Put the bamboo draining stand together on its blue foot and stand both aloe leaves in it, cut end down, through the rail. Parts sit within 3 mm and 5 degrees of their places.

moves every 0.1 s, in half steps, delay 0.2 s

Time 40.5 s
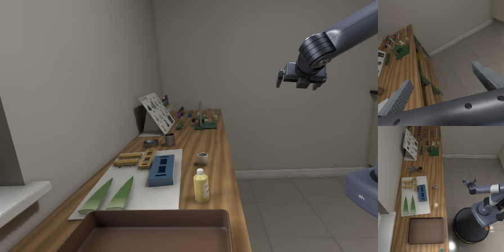C513 R596524453518546587595513473110e653451379

hold
B501498499
B505491495
B510482489
B515473484
B519465480
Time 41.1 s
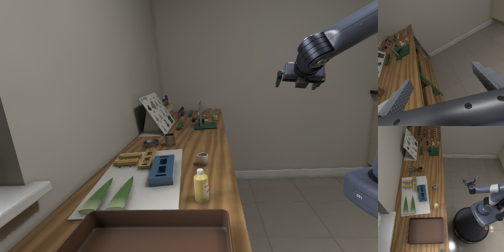C513 R596524455519546587595513472110e652451380

B522458476
B525451472
B528447469
B530443467
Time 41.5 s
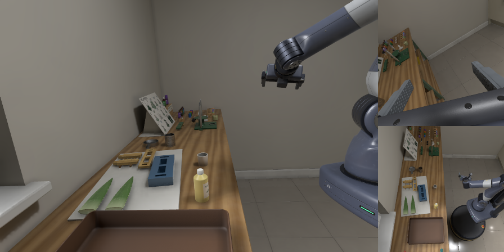C513 R588524473525546585593513466110e640451393

B531441465
B532439464
B532438464
B531440466
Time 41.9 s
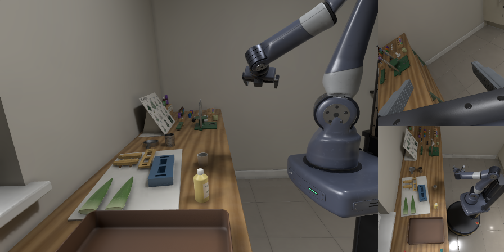C513 R578524500533546582589513457110e623451414

B529444468
B527449470
B524455474
B520461477
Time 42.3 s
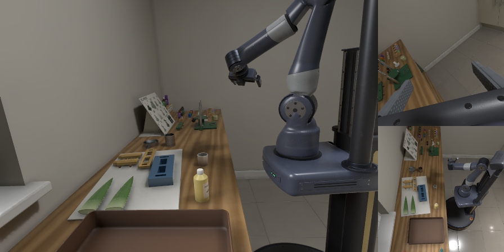C513 R572524530541546578584513448110e607451440

B517469481
B513476486
B508486492
B503494497
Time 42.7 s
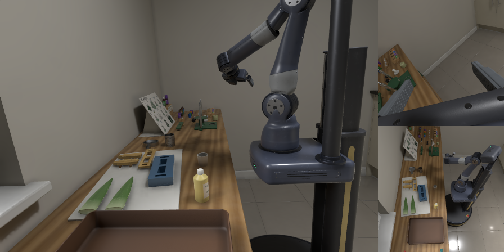C513 R569524548546546575581513442110e598451458

hold
hold
hold
hold
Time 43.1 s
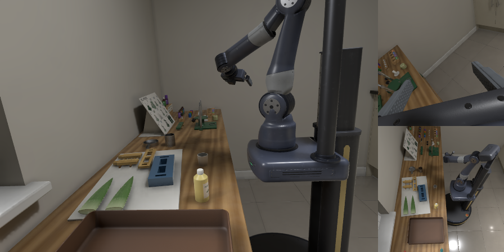C513 R569524551547546575580513442110e596451462

R500500500507506510460
R500500500513512520460
R500500500514516524460
R498500501517518529464
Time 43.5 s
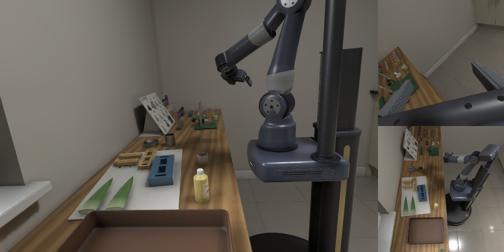C513 R569524551547546575578519440105e596451462

R499500503531530549500
R500500500544542569500
R500500500549548580500
R500500500550550582500
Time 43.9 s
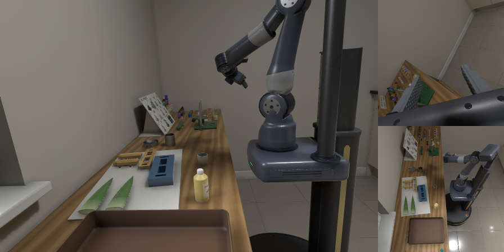C513 R569524551547546575554552434069e596451462

R500500500551552584500
R500500500551552584500
R501500502550550582500
R501500502553550582500
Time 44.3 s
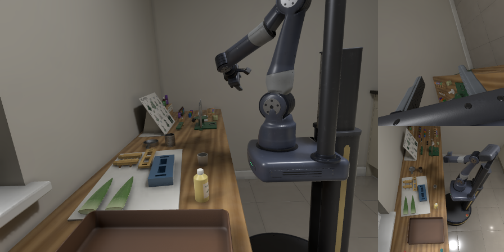C513 R569524551547546575487588454065e596451462

R500500500553550582500
R498500501550550582500
R498500501550550582500
R500500500550550582500
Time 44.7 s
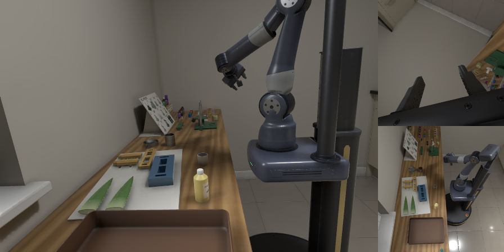C513 R569524551547546575427569503065e596451462

R500500500547546577500
R497500499540540567500
R483510497521528546500
R467522491501514526500
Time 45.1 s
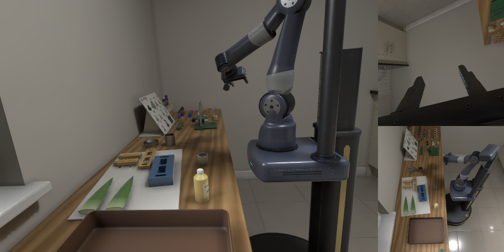C513 R569524551547547575413510548065e596451462

R448534487488510522500
R432540485485510527500
R422546485482510531500
R416548482481510532500
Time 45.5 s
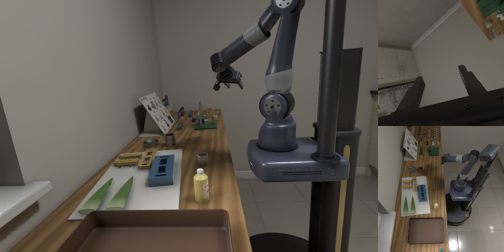C513 R560529548545557569420490559065e593451465

R413548481481512532500
R410548481481512532500
R407548480481512532500
R405548480482512534500
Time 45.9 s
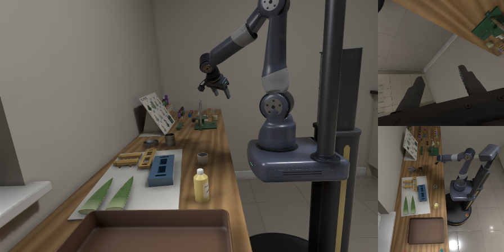C513 R542540544535575557430481568065e583450472

R405548480482512534500
R405546480482512534500
R406544481482510534500
R405544480482510534500
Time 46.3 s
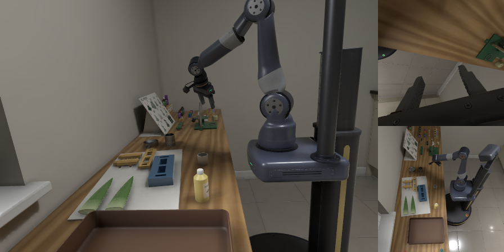C513 R521550540520588543442475578065e572452478

R403542478482512534500
R403542478482512534500
R408540478482512534500
R405538477482512534500
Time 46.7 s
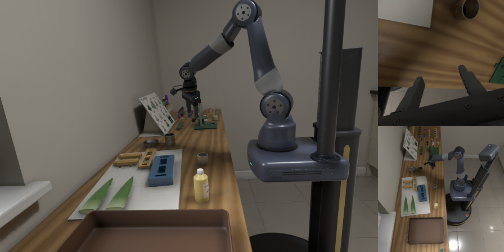C513 R500560535501595530456473586065e562454484

R404538475482510534500
R405538477482510534500
R405536477482512534500
R402534476482512534500
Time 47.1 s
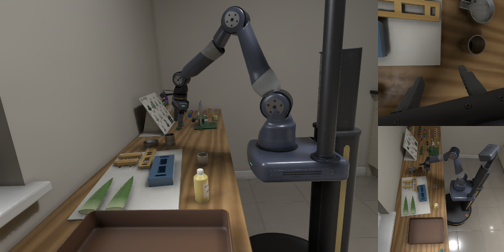C513 R480568530480596518470477593065e552459488

R401532475482512534500
R401530475482512534500
R400530476482512534500
R397528475483510533500
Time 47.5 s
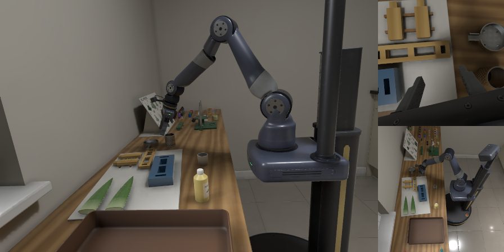C513 R458576525458590508485484598065e541465492

R397524475485510532500
R403520478486510529500
R421514483488508525500
R442510489491506518500
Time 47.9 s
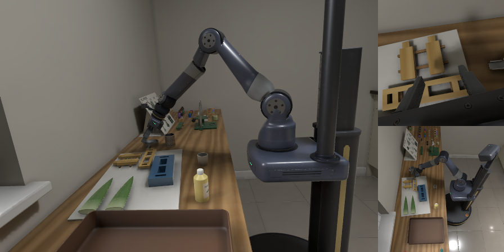C513 R436582519439579502496495600065e529475495

R469502494495502511500
R489498498
R500496500501500502500
hold
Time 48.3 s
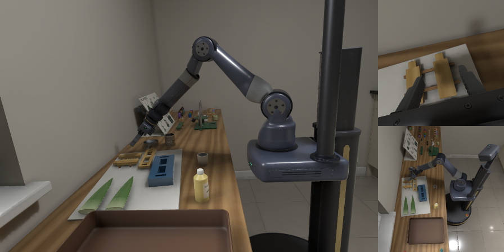C513 R425584517431572500500500600065e522482496

R503498501
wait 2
R503496501
R504496499
hold
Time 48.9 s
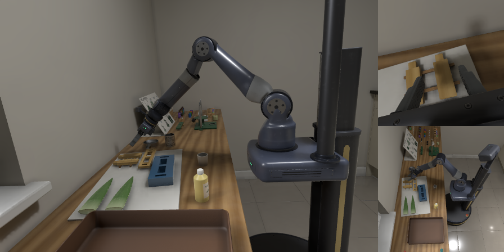C513 R425584517431572500500500600065e522482496

R503498501
hold
hold
R489512498
R476528497
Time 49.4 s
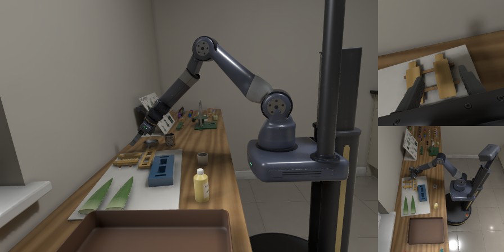C513 R426584517431572500500500600065e522482496

R469542497
R472546497
R482548498
R490542499
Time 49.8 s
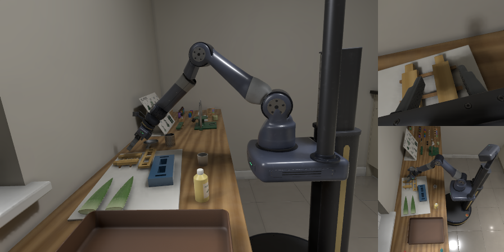C513 R420591517431572500500500600065e518487496

R497532499
R502522499
R503510501
hold
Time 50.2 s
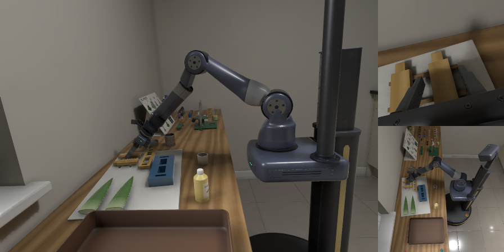C513 R418599517431572500500500600065e513494497

hold
R502498499498500501464
hold
R503500501500500500500
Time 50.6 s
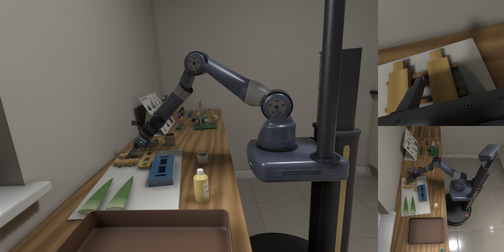C513 R418600517431572500500500600064e512495497

hold
hold
hold
hold
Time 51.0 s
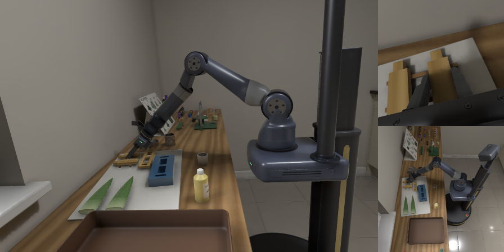C513 R418601517431572500500500600039e512495497

hold
R506486498
R512472497500498500500
R529464493500494500500
R547460490500490500500
R567462489500484500500
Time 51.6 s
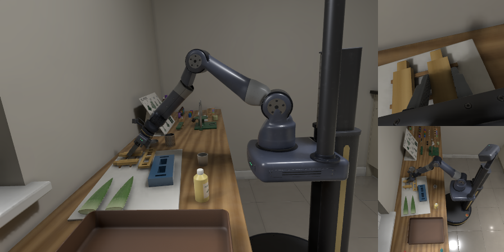C513 R420597516431572499499500600039e513493497

R584468489500480500500
R595480491500476500500
R600490495500472500500
R601500500500468500500
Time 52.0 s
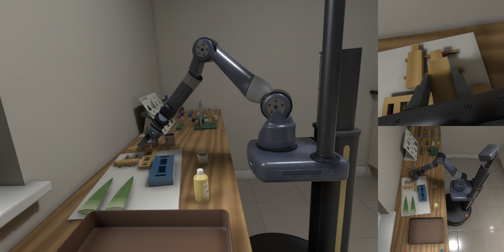C513 R435590514431572491487500599039e522483498

R598508502499468498500
R592518504499470498500
R580524504500474500500
R564530505500478500500
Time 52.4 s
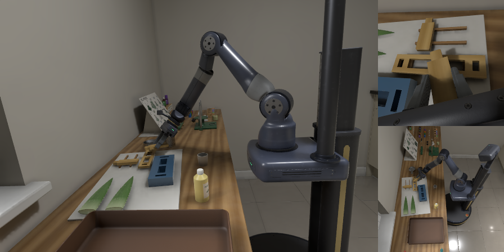C513 R456590514435572476465500594039e531477503

R547532505499482498500
R532534505499488498500
R519530504500494500500
R508524502
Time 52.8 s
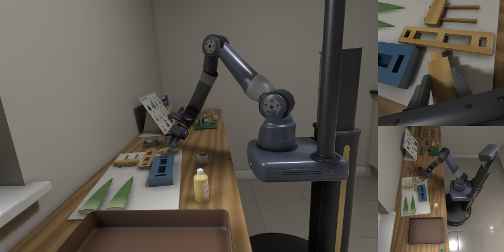C513 R468597515439572466451500587039e534479511

R503516501
R501508502
R503504501500500500525
hold
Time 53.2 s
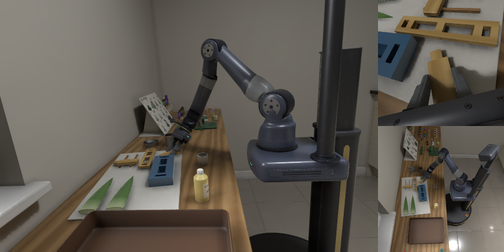C513 R470601515440572465450500586039e532482514

hold
hold
hold
hold
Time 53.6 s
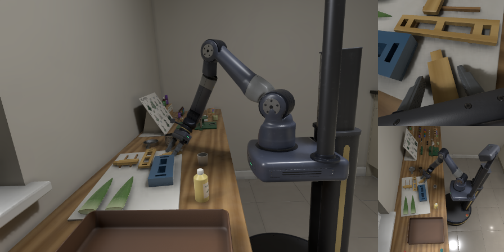C513 R470602515440572465450500586064e532483514

R500498500
R500490500502500496500
R501482497506500491500
R501478497509500484500
R501480497512500478500
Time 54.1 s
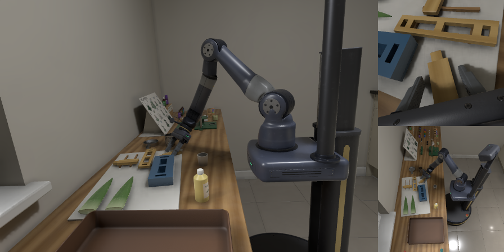C513 R470601516442573466450500586064e532482514

R500482500515500473500
R500484500519500471500
R502488499519500471500
R502490499519500468500
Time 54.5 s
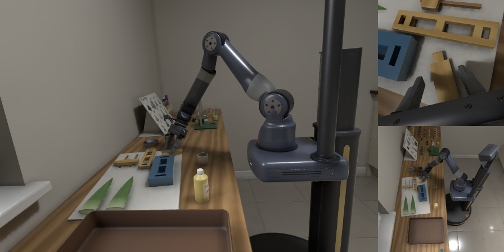C513 R470597515455585473450501586064e534476507

R503492501519500468500
R503494501518500469500
R506494501518500469500
R506494501519500468500
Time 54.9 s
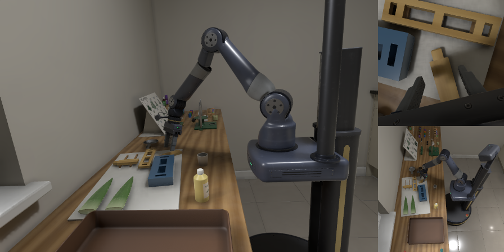C513 R470595515476596486449500586064e532474499

R506494501519502468500
R506494501519502468500
R507492503519500468500
R505490504519500468500
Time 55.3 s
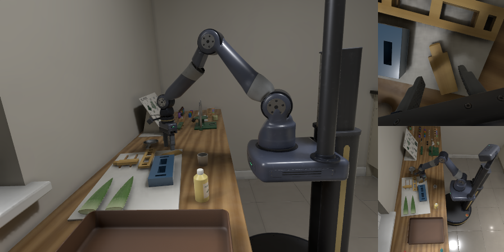C513 R470594515500600499450501587064e527476494

R504488502519500471500
R503488501517500474500
R501488502512500478500
R501490502510500483500
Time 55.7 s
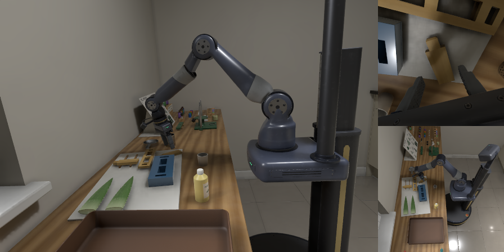C513 R471592516523597513450500586064e521481490

R503494501506500491500
hold
hold
hold
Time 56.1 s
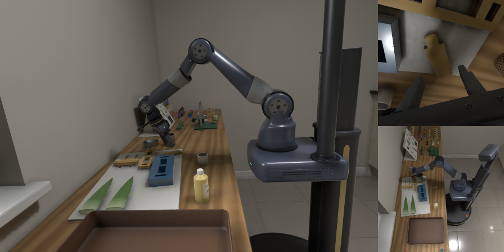C513 R471590516533593519450500586064e517484488

hold
hold
R500500500
hold
R503500501
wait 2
R503514501
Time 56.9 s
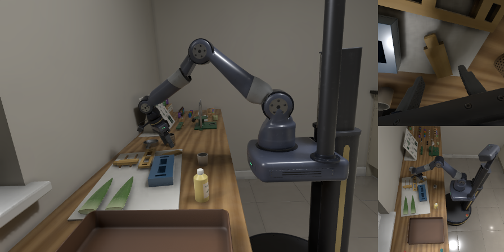C513 R471591516532593519450500586064e517485488

R503532501499498498500
R504544502
R502544503
R503538501
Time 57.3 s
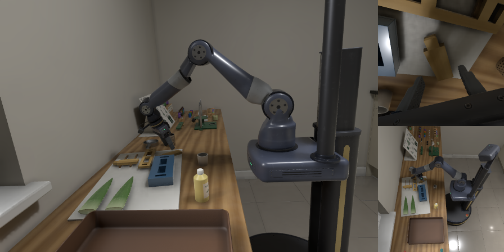C513 R471594516533593519449501586064e515486489

R502528499
R502514499
hold
hold
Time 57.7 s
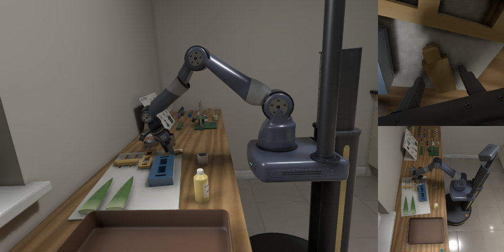C513 R471602516533593519449501586064e512491490

R503498501500500500464
hold
hold
hold
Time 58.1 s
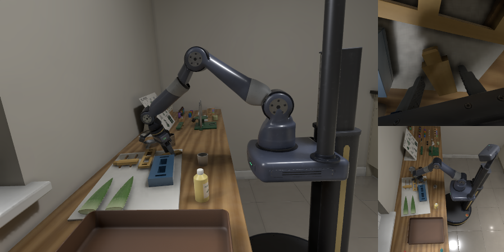C513 R471603516533593519449501586060e512491490

hold
hold
hold
hold
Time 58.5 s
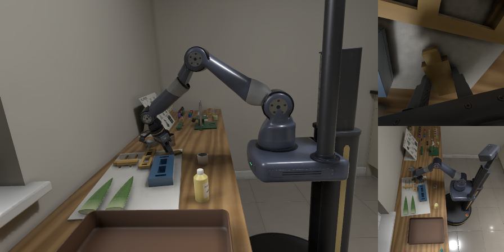C513 R471603516533593519449501586039e512491490

R502486499498500501500
R502474496495498503500
R504466488490494507500
R508466480486492507500
R512468471479488512500
R514472464474486515500
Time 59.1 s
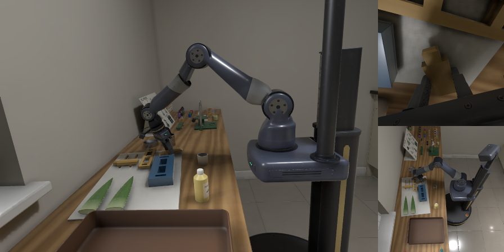C513 R471599515530594516447503585039e515488489

R517474460471484515500
R519476456471484515500
R519476453470484516500
R518476452470482516500
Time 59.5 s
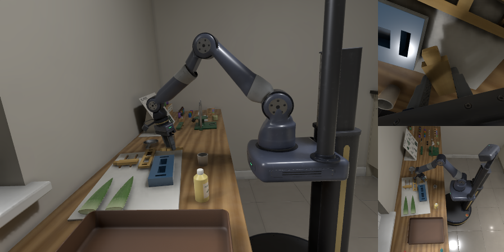C513 R474593508520598501438512578039e522479489

R519476449470482516500
R519476449470484516500
R519476446470484516500
R519478446470482516500
